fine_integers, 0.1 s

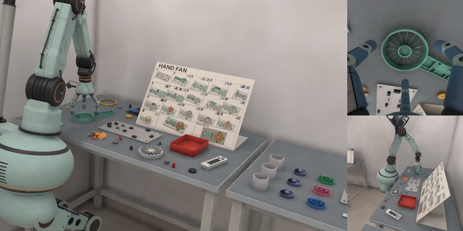R 305 105 47, 0 0 -100, 96 -28 0, 111, tips 0 -64 147, 55 32 147, -55 32 147. Base. Camera -1092 -1137 646, 84 44 -30, 49 -87 9
30469,10490,4685,-25133,-18824,13,11136,0,-6390,14671,5485,3213,14674,-5486,3211,14674,0,0,0

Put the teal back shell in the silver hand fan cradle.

30359,10711,3552,-25120,-18837,29,11190,0,-6400,14623,5513,3236,14670,-5514,3237,14670,-20,-19,1
